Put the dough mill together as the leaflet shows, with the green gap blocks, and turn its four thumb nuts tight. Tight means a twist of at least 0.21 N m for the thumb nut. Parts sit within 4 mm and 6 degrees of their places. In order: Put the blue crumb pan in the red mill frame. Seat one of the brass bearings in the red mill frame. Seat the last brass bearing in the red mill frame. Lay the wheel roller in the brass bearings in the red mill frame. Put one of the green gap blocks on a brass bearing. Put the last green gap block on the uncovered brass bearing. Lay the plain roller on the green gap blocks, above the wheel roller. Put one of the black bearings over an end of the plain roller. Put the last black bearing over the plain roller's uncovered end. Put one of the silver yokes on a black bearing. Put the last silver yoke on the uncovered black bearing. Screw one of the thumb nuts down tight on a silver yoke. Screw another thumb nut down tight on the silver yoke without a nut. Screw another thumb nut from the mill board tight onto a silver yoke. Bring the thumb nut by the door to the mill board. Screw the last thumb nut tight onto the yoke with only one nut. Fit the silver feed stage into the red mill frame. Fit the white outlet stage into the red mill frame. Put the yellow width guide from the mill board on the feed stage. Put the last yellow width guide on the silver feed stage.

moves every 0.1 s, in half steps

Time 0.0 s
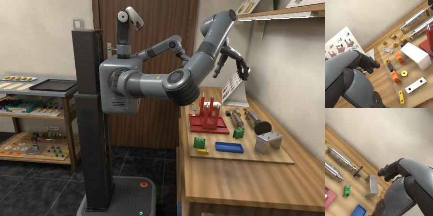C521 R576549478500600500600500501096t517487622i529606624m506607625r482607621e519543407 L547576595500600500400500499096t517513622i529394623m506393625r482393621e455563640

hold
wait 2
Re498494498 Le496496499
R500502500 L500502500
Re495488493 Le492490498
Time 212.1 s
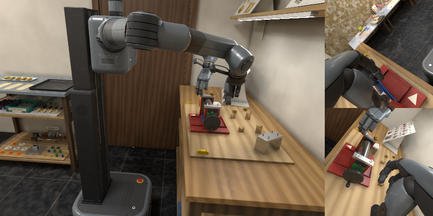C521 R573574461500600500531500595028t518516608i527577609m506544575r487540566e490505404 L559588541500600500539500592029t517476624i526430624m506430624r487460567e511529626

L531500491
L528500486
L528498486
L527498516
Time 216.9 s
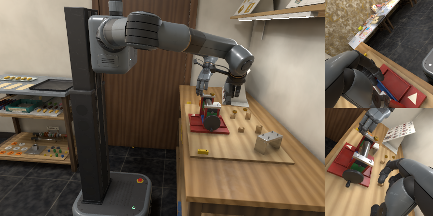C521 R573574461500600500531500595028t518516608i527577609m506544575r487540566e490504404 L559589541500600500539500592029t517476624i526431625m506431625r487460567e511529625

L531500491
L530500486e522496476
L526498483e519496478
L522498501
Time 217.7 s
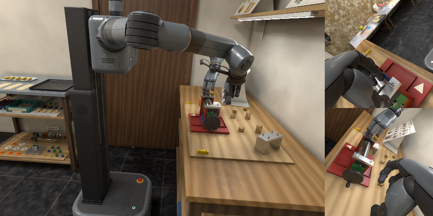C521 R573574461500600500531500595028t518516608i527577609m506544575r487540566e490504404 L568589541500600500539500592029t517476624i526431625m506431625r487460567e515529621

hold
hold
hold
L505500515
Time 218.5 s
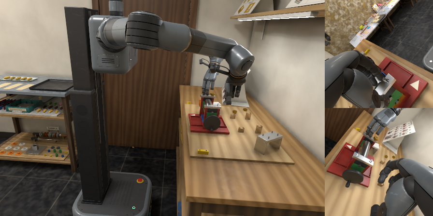C521 R573574461500600500531500595028t518516608i527577609m506544575r487540566e490504404 L567589545500600500539501592030t517476624i526429625m506431625r487460567e512529624

L466500515
L468500515
L471500510
L471502481
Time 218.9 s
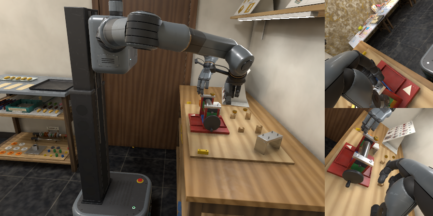C521 R573574461500600500531500595028t518516608i527577609m506544575r487540566e490504404 L560589548500600500539500592030t517476624i526431625m506429625r487460567e508528628

L476500454
L497500458
L519498478e521500478
L531500491e521498478
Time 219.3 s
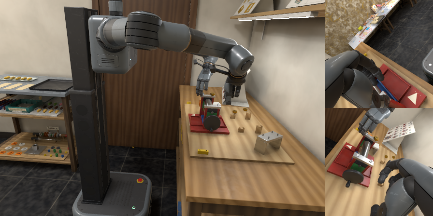C521 R573574461500600500531500595028t518516608i527577609m506544575r487540566e490504404 L559589541500600500539500592029t517476624i526431625m506431625r487460567e511529625

L531500491
L528500486
L528498486
L528498514
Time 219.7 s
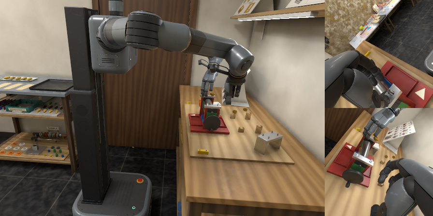C521 R573574461500600500531500595028t518516608i527577609m506544575r487540566e490504404 L566589538500600500539500592029t517476624i526431625m506431625r487460567e515530620

L522500546
L502500546
L482500527
L470500514
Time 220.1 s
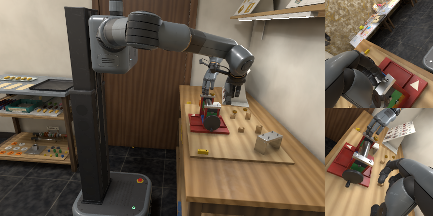C521 R573574461500600500531500595028t518516608i527577609m506544575r487540566e490504404 L567589545500600499539501592030t517476624i526428625m506431625r487460567e512529623

L468500513
L468500513
L469500509
L471502483e497494505
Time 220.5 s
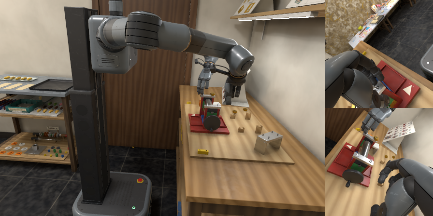C521 R573574461500600500531500595028t518516608i527577609m506544575r487540566e490504404 L560589548500600500539500592030t517476624i526431625m506429625r487460567e508528628

L476500454
L497498458
L519500480
L530502505
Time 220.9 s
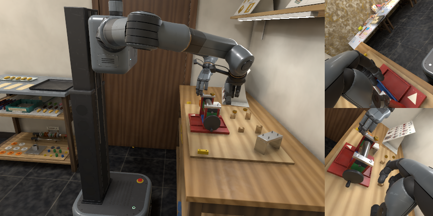C521 R573574461500600500531500595028t518516608i527577609m506544575r487540566e490504404 L559589541500600500539500592029t517476624i526431625m506431625r487460567e511529626

L527502516
L515500516
L505500505
L500500500
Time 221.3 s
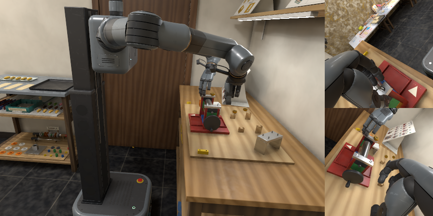C521 R573574461500600500531500595028t518516608i527577609m506544575r487540566e490504404 L563590543500600500539501592029t517476624i526431625m506431625r487460567e511529625

hold
Lt500497500i500503500m500503500
Lt500495500i500505500m500505500
Lt500495500i500505500m500505500
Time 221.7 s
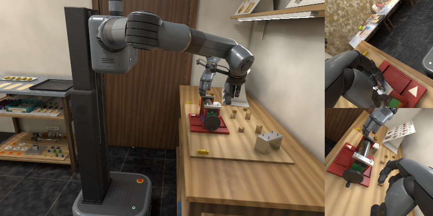C521 R573574461500600500531500595028t518516608i527577609m506544575r487540566e490504404 L563590543500600500539500592024t517474624i525433625m506433625r487460567e511529625

Lt500496500i499505500m500505500
Lt500496500i499505500m500505500
Lt500496500i499505500m500505500
Lt500496500i499506500m500506500
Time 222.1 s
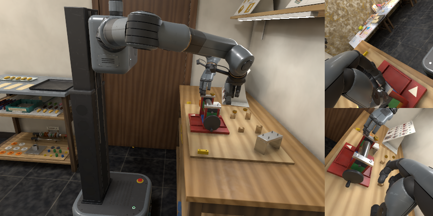C521 R573574461500600500531500595028t518516608i527577609m506544575r487540566e490504404 L563590543500600500539500592013t517469624i525439625m506439625r487460567e511529625

Lt500496500i499506500m500506500
Lt500496500i499506500m500506500
Lt500495500i499506500m500506500
Lt500495500
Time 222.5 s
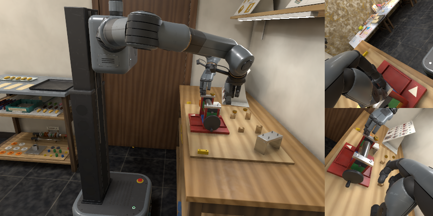C521 R573574461500600500531500595028t518516608i527577609m506544575r487540566e490504404 L563590543500600500539500592001t517464624i524446626m506446625r487460567e511529625

Lt500495500i500502499
Lt500494498i500506498m500503498
Lt502482493i499512496m500509495r500500497
Lt504472486i499517492m500514491
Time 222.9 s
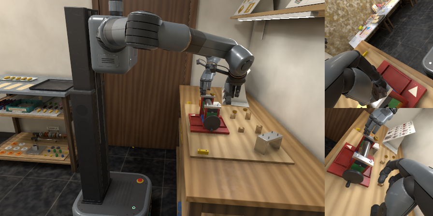C521 R573574461500600500531500595028t518516608i527577609m506544575r487540566e490504404 L563590543500600500539500592000t517461624i524448625m506450624r487460566e511529625

Lt504470485i499518492m500514492r500500497
L499498494500504500500i499513494r500500497
L497498493500524500500r500500497
L498498491500546500500r500500497
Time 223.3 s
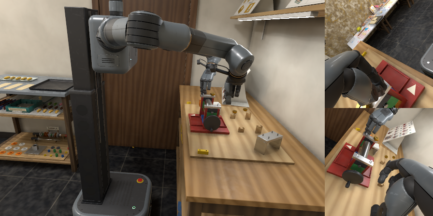C521 R573574462500600500531500595028t518516608i527577609m506544575r487540566e490504404 L563590544500600500545500589000t516457622i524453624m506457620r487460562e512529623

R499502496 L498498491500556500500t505473487i499515493m500508496r500500497
L496498491500558500500t505472486
L496498491500558500500i499516492r500499497e533496454
R500498500 L494500492500558500500e531494456
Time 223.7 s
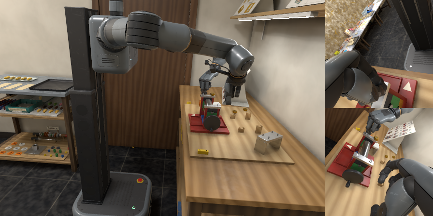C521 R573574461500600500531500595028t518516608i527577609m506544575r487540566e490504404 L564590544500600500577500564000t516458622i523454623m506458621r487459559e519530614

L494500492500558500500e526496457
L494500492500554500500r500499499e521498460
L494500492500536500500
Lr500499499
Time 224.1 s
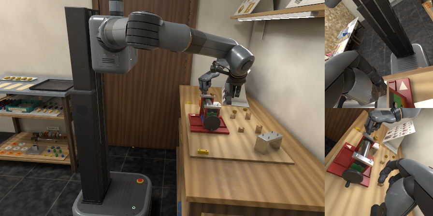C521 R574574461500600500531500595028t518516608i527577609m506544575r487540566e490504404 L564589544500600500594500534000t516458623i524452624m506458620r487458557e523529607

hold
hold
L491500494t504475488i499513494m500504497r500500501
Lt502491496i500499499m500491501r500501504
Lt501511501i501486501m500480504r500501505
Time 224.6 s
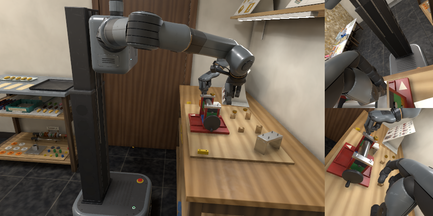C521 R574574461500600500531500595028t518516608i527577609m506544575r487540566e490504404 L564589544501600500594499533000t517458622i524450624m506456619r487458559e523529607

L491500494500496502500t500519502i502480501m500474505r500503507
L493500494500464502500t499519502i502481501m500475506r500501507
L496502499500430500500t499511501i501487500m500482503
L499500504500414500500i500496499m500495500
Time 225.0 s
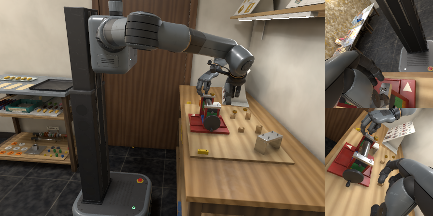C521 R573574461500600500531500595028t518516608i527577609m506544575r487540566e490504404 L563589543500600500578500562030t516476624i526430625m506429625r487460566e520530612

L501500504500416500500i500499500e456494566
L502500502498446500500t500500499
R498500498 Lm500501500
hold
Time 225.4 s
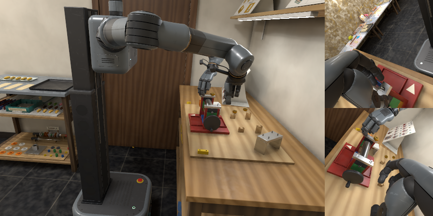C521 R573574461500600500531500595028t518516608i527577609m506544575r487540566e490504404 L563590543500600500555500584030t516476623i526430625m506430625r487460567e514529621

hold
Lt500498500i500503500m500503500
Lt500496500i499506500m500505500
Lm500505500
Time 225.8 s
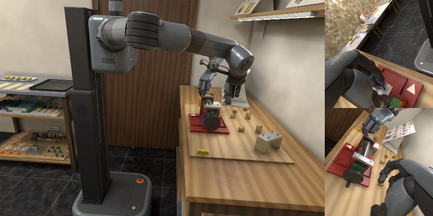C521 R573574461500600500531500595028t518516608i527577609m506544575r487540566e490504404 L563590543500600500555500584024t517474623i525434625m506434625r487460567e514529621

Lt500496500i499506500m500505500
Lt500497500i499506500m500505500
Lt500497500i499506500m500505500
Lt500497501i499506500m500505500
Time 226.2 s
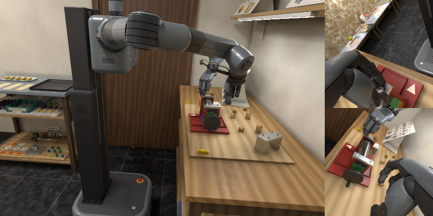C521 R573574461500600500531500595028t518516608i527577609m506544575r487540566e490504404 L563590543500600500555500584014t517470623i525441625m506440625r487460567e514529621

Lt500496500i499506499m500505500
Lt500496500i499507500m500505500
Lt500494500m500505500
Li500501500m500505500
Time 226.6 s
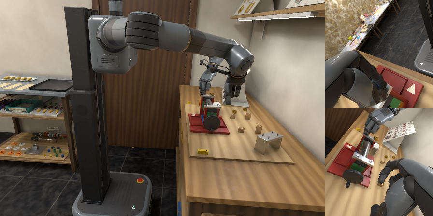C521 R573574461500600500531500595028t518516608i527577609m506544575r487540566e490504404 L563589543500600500555500584002t517465624i524446626m506446625r487460567e514529621

L500500500t500495500m500504500
L500500500500502500500t500494500i500499499
L500500500500520500500t501494498i499506498m500502498
L500500500500540500500t502485494i499512496m500507496r500500498
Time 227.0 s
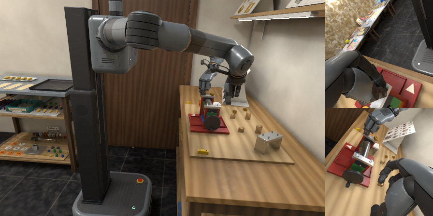C521 R573574461500600500531500595028t518516608i527577609m506544575r487540566e490504404 L563590543500600500563500578000t517462624i524447625m506448624r487460567e515529620

L498500498500550500500t503478490i499515495m500510494r500500497
L498498498500548500500t503477490i499513495m500510494
L497498495500532500500t503476489i499510495m500510494r500500497
Lt504474487i499511494m500508495r500500497
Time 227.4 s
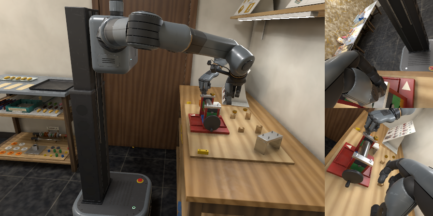C521 R574574461500600500531500595028t518516608i527577609m506544575r487540566e490504404 L564590544500600500582500558000t516458622i523454623m506455620r487459563e520530613

Lt505473486m500507496
Li499512494m500507496r500500497
L495498495500502502500
L493498494500516500500r500499497
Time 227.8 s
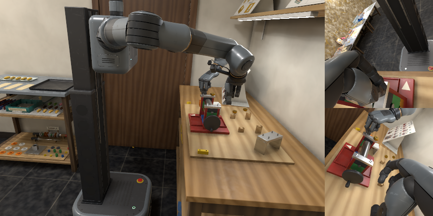C521 R573574461500600500531500595028t518516608i527577609m506544575r487540566e490504404 L564590544500600500583500556000t516458622i524453623m506456620r487459560e520530612

L493498494500530500500t505472486
L494500492500536500500i499514494m500507496r500499498
L494500492500536500500r500499498e516492473
L493500494500524500500
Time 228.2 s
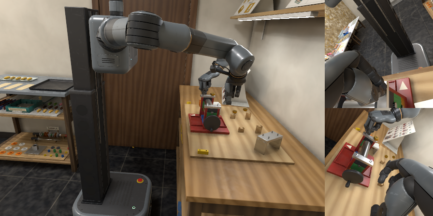C521 R573574461500600500531500595028t518516608i527577609m506544575r487540566e490504404 L564589544500600500594500534000t516459622i524452624m506456620r487458557e523529608

Li499515493m500507496r500499499
Lt505471486
L491500494m500508496
Lm500507496
Lt503482492i500502499m500499499r500501502
L493498494t502501498i501491501m500485503r500501505
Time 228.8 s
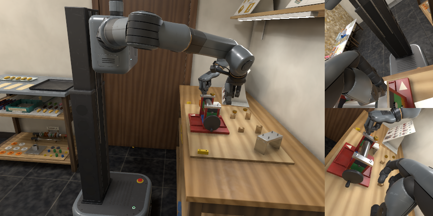C521 R573574461500600500531500595028t518516608i527577609m506544575r487540566e490504404 L564589544500600500595500532000t516459623i524453624m506457620r486457557e524529607

Lt501515501i502479501m500479504r500502509
L491498494500494500500t500519501m500474505r500502508
L493502496500464500500t499517502i502481501m500474506r500501505
L500502500500430500500t500507501m500488502r500500502
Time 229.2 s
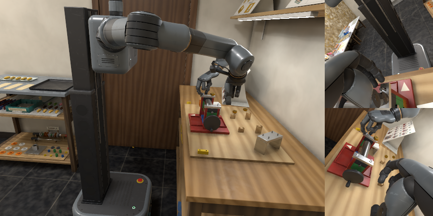C521 R573574461500600500531500595028t518516608i527577609m506544575r487540566e490504404 L563589543500600500591500542026t517475623i525433625m506432624r487460566e522529609

L501502504500412502500i500498500m500498500
L501500504500416502500t500499500m500502500
L500498502498446500500
L498498498498480500500
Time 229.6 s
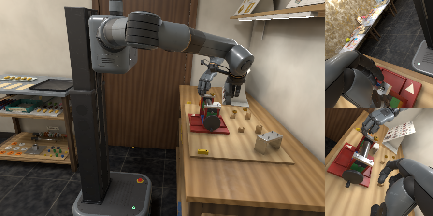C521 R573574461500600500531500595028t518516608i527577609m506544575r487540566e490504404 L563590544500600500556500583030t517476624i526430625m506430625r487460566e515530620

Lm500501500
hold
Lt500497500i500503500m500503500
Lt500495500i499506500m500505500
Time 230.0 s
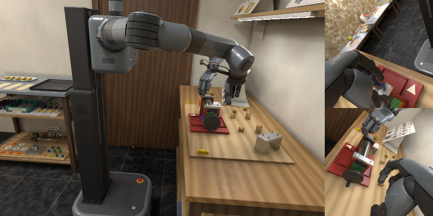C521 R573574461500600500531500595028t518516608i527577609m506544575r487540566e490504404 L563590543500600500555500584028t517476624i526431625m506431625r487460566e514530621

Lt500495500m500505500
Lt500495500i499506500m500506500
Lt500495500i499506500m500506500
Lt500495500i499506500m500506500
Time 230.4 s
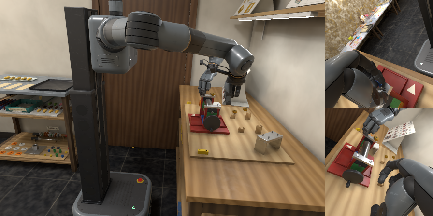C521 R573574461500600500531500595028t518516608i527577609m506544575r487540566e490504404 L563589543500600500555500584014t517469624i525439625m506438625r487460566e514530621

Lt500495500i499506500m500506500
Lt500495500i499506500m500506500
Lt500495500i499506500m500506500
Lt500495500m500505500
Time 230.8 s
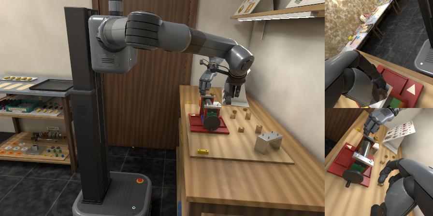C521 R573574461500600500531500595028t518516608i527577609m506544575r487540566e490504404 L563589543500600500555500584002t517464624i524445625m506445625r487460566e514530621

L500500500500502500500t500498499i500503499m500501499
L500500500500520500500t501489496i499507497m500504497r500500499e514494485
L500500500500540500500t502479492i499512495m500508495r500500497
L500500498500550500500t503478491i499512495m500509495
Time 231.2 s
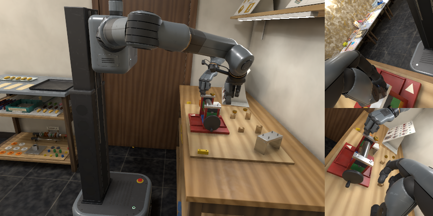C521 R573574461500600500531500595028t518516608i527577609m506544575r487540566e490504404 L563590544500600500566500575000t517461623i524449624m506448624r487460565e517530618

L498498498500550500500t503477489i499512494m500510494r500500497
L497498495500532500500t504476488i499509495m500509495r500500497
Lt504474486i499510494m500508495
Li499510495r500500497
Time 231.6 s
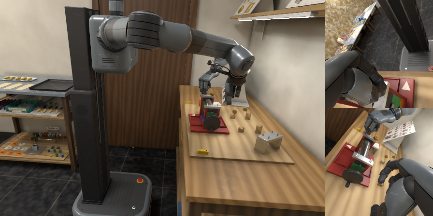C521 R574574461500600500531500595028t518516608i527577609m506544575r487540566e490504404 L564590544500600500582500558000t516458622i524453623m506455620r487460561e520530613

Lt505474487i499512495m500506497
L494498492500504500500r500499497
L492498492500516500500
L494498492500530500500t505473487m500506497r500499498
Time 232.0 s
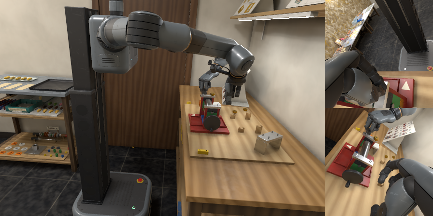C521 R573574461500600500531500595028t518516608i527577609m506544575r487540566e490504404 L564590544500600500584500554000t516458622i523453623m506456620r487459558e521530612

L494500492500538500500i499512494r500499498
L491500494500536500500m500506497
L491500494500522500500t505472486r500499499
Li499514494
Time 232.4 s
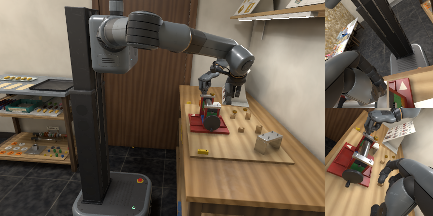C521 R573574461500600500531500595028t518516608i527577609m506544575r487540566e490504404 L564589544500600500594500534000t516458622i524452624m506457620r486458556e523530607

hold
Lm500506496
Li499514493
L491500494t503482492i500506497m500498500r500501502
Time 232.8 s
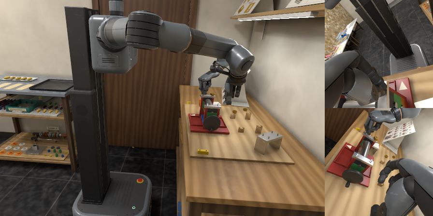C521 R573574461500600500531500595028t518516608i527577609m506544575r487540566e490504404 L564589544500600500594500533000t516458622i524452624m506457620r486457556e523530607

L491498494t502501498i501489501m500485503r500501505
Lt501516501i502480502m500479504r500502509
L491498494500496502500t500519502i502483502m500479505r500501508
L493502496500464500500t499519502i501487500m500480505e488498528
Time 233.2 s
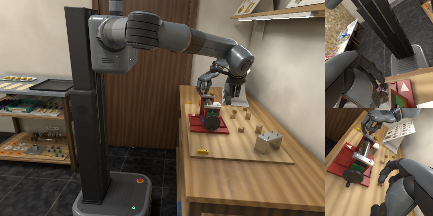C521 R573574461500600500531500595028t518516608i527577609m506544575r487540566e490504404 L563589543500600500593500537020t517473623i525435626m506437624r487459565e523530607

L500502500500430500500t500507501i501493499m500489502r500500502e472498553
L503502505500414500500t500501500i500496499m500495501
L501500504500416502500
L500498502500446502500
